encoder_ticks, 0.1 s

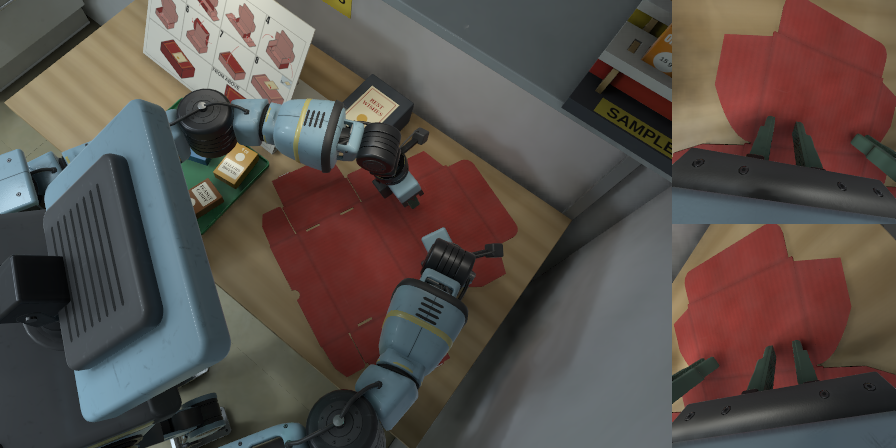R joints 132 12 -113 52 110 -54 38, 740 -89 22, 36 24 -90, 3 -97 -24, 24. L joints 121 9 -89 49 84 -67 45, 735 58 21, 35 -21 -91, 4 -97 23, 26. Torso joints 338. Base. Camera 379 -268 1003, 18 32 -93, 90 -43 3
3545,2189,757,2645,3296,1434,2475,24,3428,2150,1041,2607,3009,1283,2566,26,338,0,0,2048

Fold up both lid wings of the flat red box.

3578,2255,723,2771,3268,1464,2568,26,3420,2139,1040,2632,3011,1286,2566,26,338,0,0,2048
